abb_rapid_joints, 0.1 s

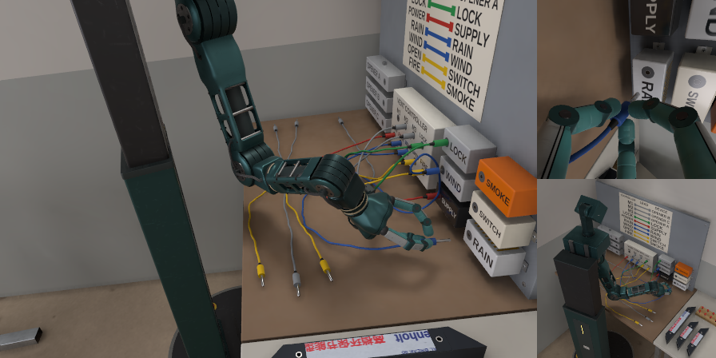R joints 69 10 103 30 -101 -12, 376 -385 68, 77 -45 -46, 13 -60 79, 12, tips 0 -16 152, 10 6 151, -14 8 152. Torso joints 677. Base. Camera -55 -872 605, 21 83 -52, 94 -31 -11
MoveAbsJ [68.6,9.8,102.8,29.8,-101.3,-12.3], vmax, fine, tool0;
g_MoveTo 12.4;
Set_thumb [0.0,-15.9,152.3];
Set_index [9.8,5.7,150.6];
Set_middle [-14.0,8.1,152.0];
Set_torso [676.8];
Set_base [0.0,0.0,0.0];

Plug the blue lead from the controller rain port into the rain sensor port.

MoveAbsJ [65.8,13.0,99.1,28.4,-101.6,-13.8], vmax, fine, tool0;
g_MoveTo 0.0;
Set_thumb [0.0,-12.6,151.1];
Set_index [10.0,5.9,150.8];
Set_middle [-10.2,6.2,150.1];
